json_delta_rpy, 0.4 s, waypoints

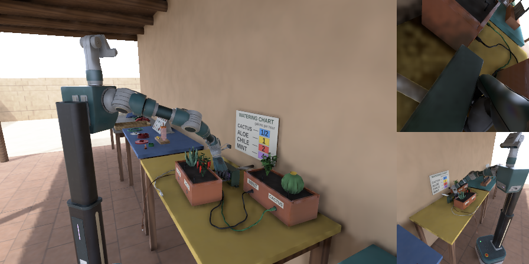R 459 -540 28, 18 12 -98, -70 -68 -21, 1, tips 16 35 106, 18 57 108, 6 45 63, -10 43 56, -22 42 51. Base. Camera -773 -872 626, 91 36 -23, 37 -93 -1

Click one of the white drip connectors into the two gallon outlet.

{"arm": {"position": {"x": -2.8, "y": 1.6, "z": -1.5}, "rotation": {"roll": 0.6, "pitch": -0.4, "yaw": 1.9}, "grip": 0.00, "thumb": {"thumb_x": 4.2, "thumb_y": 17.9, "thumb_z": -9.9}, "index": {"index_x": 3.4, "index_y": -15.5, "index_z": -10.2}, "ring": {"ring_x": -0.2, "ring_y": 0.3, "ring_z": -0.2}, "little": {"little_x": 0.4, "little_y": 0.0, "little_z": 0.0}}, "base": {"forward": -0.1, "left": 0.1, "turn_left": 0.0}}
